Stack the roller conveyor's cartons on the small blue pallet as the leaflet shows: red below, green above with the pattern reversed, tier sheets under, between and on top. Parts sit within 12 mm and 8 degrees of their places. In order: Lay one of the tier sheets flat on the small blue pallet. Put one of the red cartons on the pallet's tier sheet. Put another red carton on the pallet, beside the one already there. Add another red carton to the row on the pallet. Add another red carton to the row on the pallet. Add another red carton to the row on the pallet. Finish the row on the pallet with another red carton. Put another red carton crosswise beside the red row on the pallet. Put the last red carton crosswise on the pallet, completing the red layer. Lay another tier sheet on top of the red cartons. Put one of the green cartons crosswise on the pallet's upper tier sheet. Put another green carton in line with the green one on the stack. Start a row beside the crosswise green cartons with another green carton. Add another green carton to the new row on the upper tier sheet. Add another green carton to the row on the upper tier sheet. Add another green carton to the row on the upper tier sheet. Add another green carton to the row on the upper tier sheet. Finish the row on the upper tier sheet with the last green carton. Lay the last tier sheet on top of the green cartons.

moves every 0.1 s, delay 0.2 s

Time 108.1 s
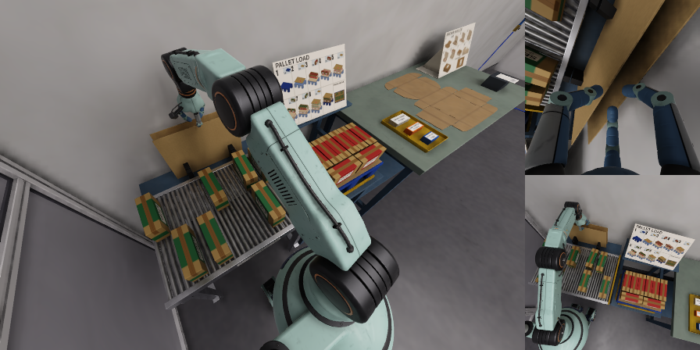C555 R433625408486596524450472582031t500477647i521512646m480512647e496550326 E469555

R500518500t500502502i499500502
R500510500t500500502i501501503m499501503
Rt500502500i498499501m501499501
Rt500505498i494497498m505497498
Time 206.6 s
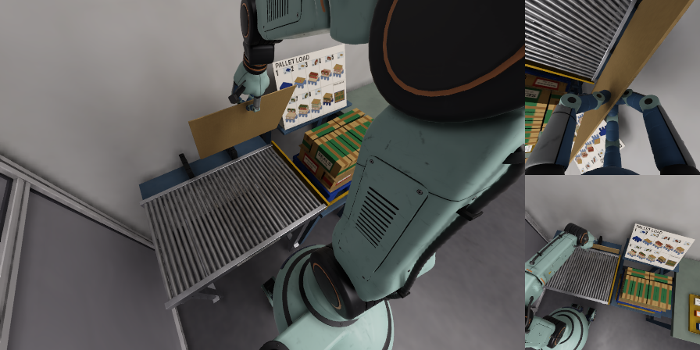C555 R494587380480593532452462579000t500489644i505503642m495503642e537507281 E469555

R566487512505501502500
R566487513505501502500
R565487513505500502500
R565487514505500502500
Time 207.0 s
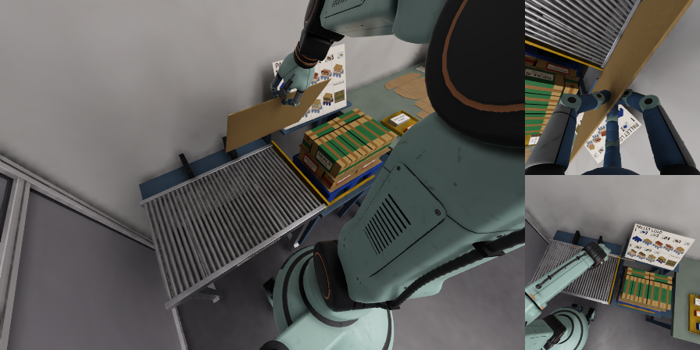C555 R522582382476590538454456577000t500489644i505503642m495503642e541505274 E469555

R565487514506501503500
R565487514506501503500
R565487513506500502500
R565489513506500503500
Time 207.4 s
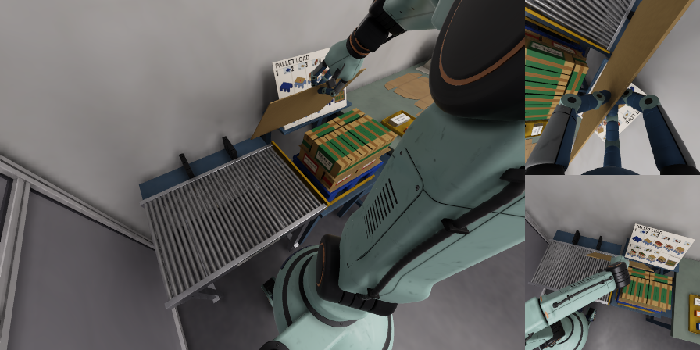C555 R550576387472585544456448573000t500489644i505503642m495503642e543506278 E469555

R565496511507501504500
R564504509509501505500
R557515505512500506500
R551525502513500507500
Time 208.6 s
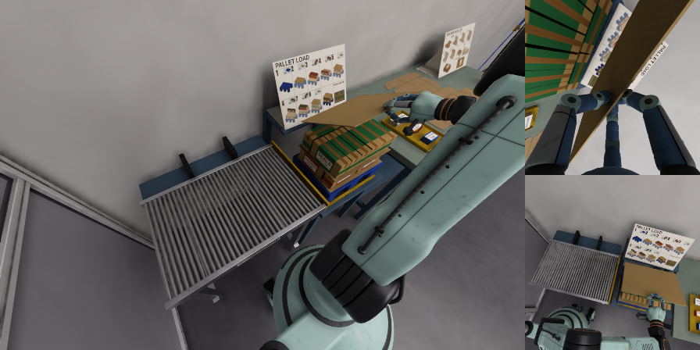C555 R615600392453543577478409536000t500489644i505503642m495503642e585524303 E469555

R505509499
R501502499501500501500
hold
hold
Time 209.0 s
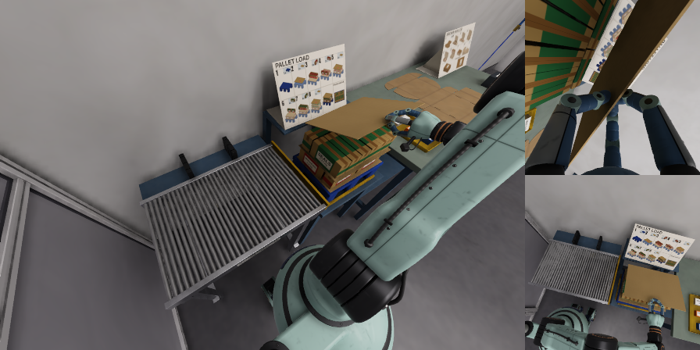C555 R621609391451531581484405526000t500489644i505503642m495503642e596532307 E469555

R501509499499500499500
R501518498498500499500
R501526497497501499500
R502531497496501498500
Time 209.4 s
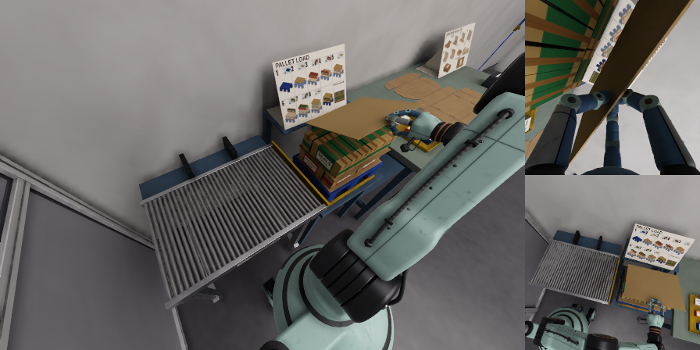C555 R621611391451531581484405527000t500489644i505503642m495503642e596533307 E469555

R502534496496501498500
R502535496496501498500
R502534496496501498500
R501531497496500498500
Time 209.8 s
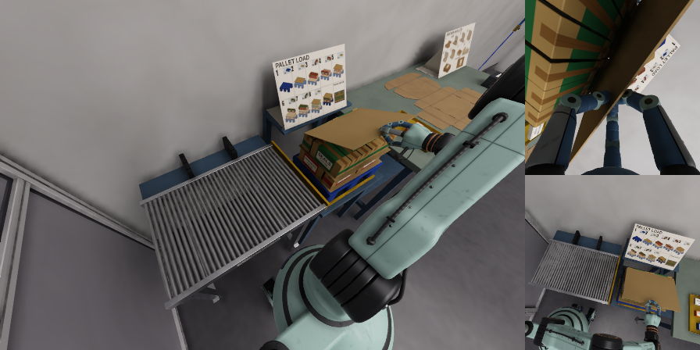C555 R622624390452537580482407532000t500489644i505503642m495503642e600538309 E469555

R501524498497500498500
R500517499
R500514499t500521487
R500511500
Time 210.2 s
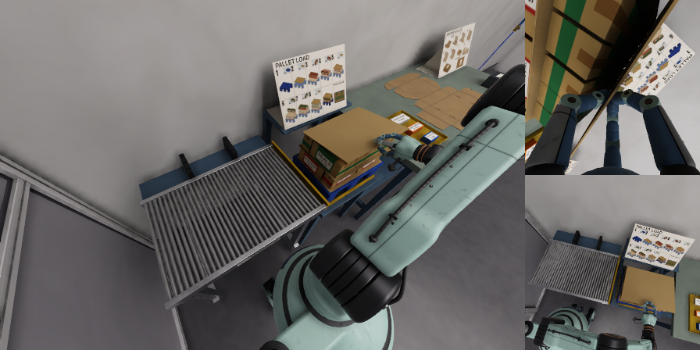C555 R623637388454541578480409536000t500488645i505503642m495503642e604544312 E469555

R500506501
hold
hold
R500500500
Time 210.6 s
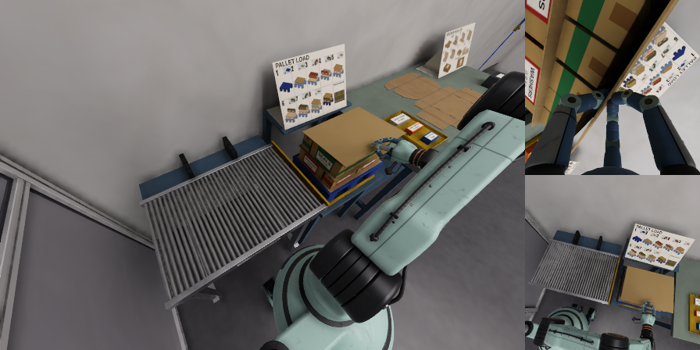C555 R623642388454541578480409536000t500488645i505503642m495503642e605546313 E469555

R500499500498500499500
R498494502495500497500t500515491i486492490m514492490
R497490505491500494500t500502498i501500500m499500500
R496489506487500492500t500483501i521512504m479512504
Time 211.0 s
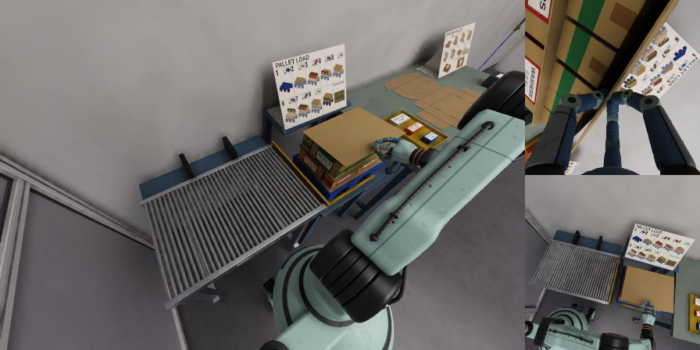C555 R623641388454543578479410538000t500487645i505503642m495503642e605546313 E469555

R497491505485500491500t500492501i513507505m487507505
R497493504483500490500t500481501i519511503m480511503
R497496504482500489500t500492500i507504501m493504501
R498499504482500489500t500484500i514509500m486509500
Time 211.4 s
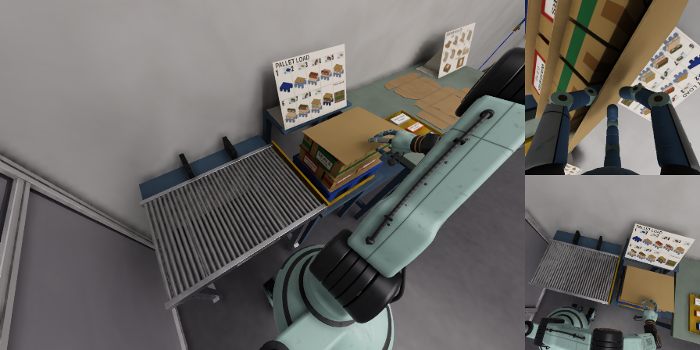C555 R621638390460562567469422554028t500476647i519511646m481511646e597538313 E469555

R498501504482500490500t500497500i505503500m495503500
R499502503483500490500t500488500i514508500m486508500
R500503501485500491500t500481500i520511500m481511500
R501500499488500492500t500481500i518510500m482510500
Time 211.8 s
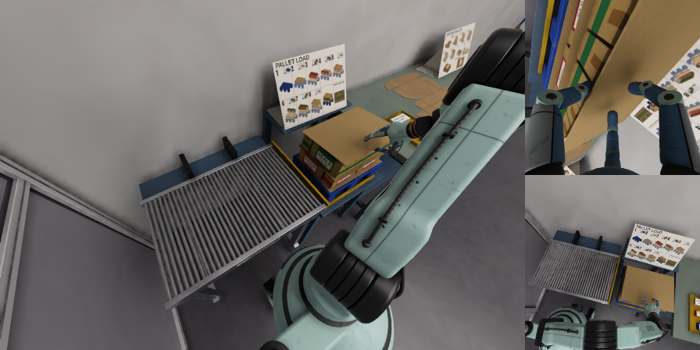C555 R621638391471583548458444572055t500463647i530518646m470518647e588533315 E469555

R500497498490499493500
R498490496493496494500
R496481495495491494500
R491467492495485492500
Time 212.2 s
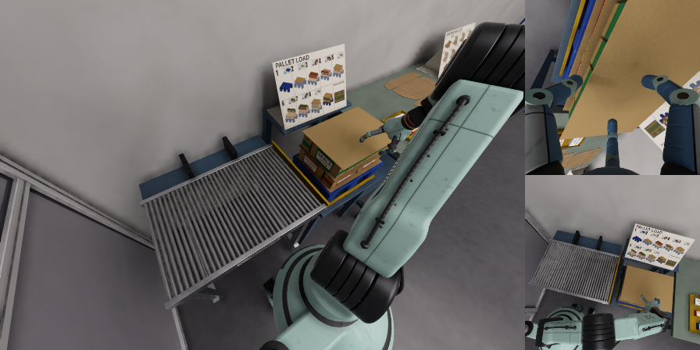C555 R621638390481593533452462579095t500444647i548528647m452528647e584532317 E469555

R485458489494480490500
R476459486494476490500
R466467485494475491500
R453478485494475492500
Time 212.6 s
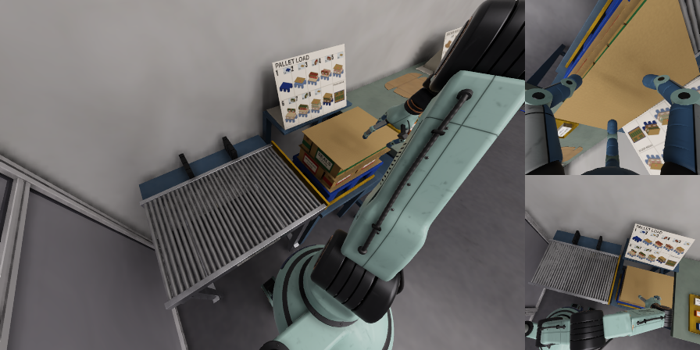C555 R618626387486596523433473570097t500443647i549528646m451528647e576525313 E469555

R444488485494475493500
R439492484494475494500
R439494485495476495500
R439494485495476495500
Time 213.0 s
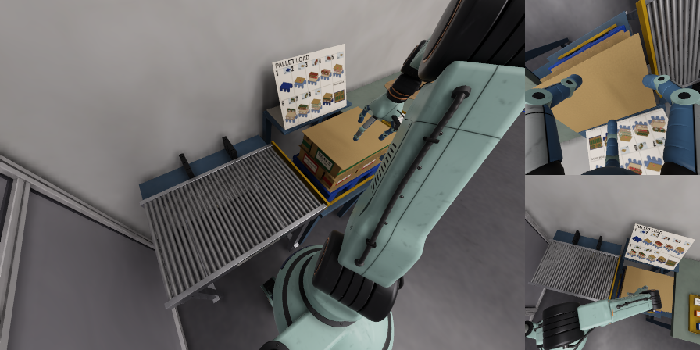C555 R596615379493599510408490537097t500443647i549528646m451528647e562517306 E469555

R444495486495478496500
R457496489496483497500
R473497493497489498500
R487499497
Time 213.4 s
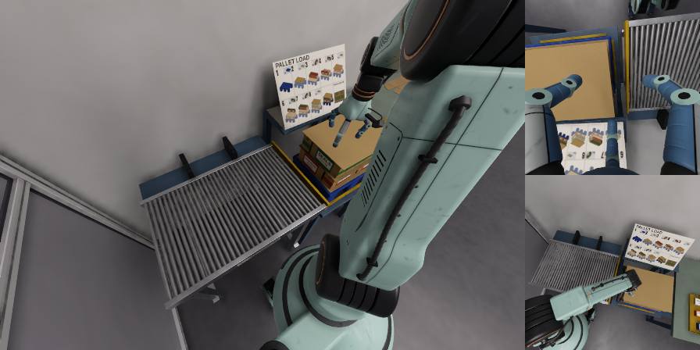C555 R571612373499600502400499505097t500443647i549528646m451528647e550511298 E469555

hold
R500500500500500501500
hold
hold
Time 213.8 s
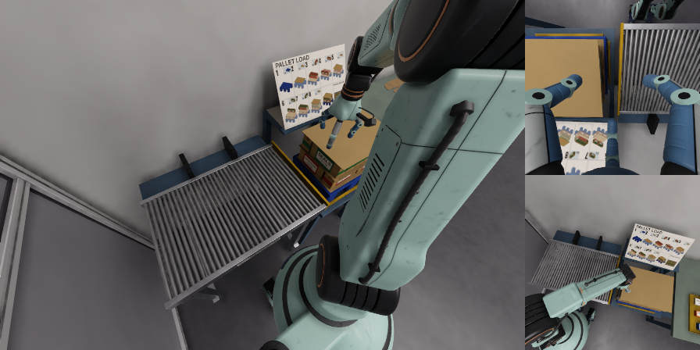C555 R566612371500600500400500498097t500443647i549528646m451528647e547510296 E469555

hold
hold
hold
hold
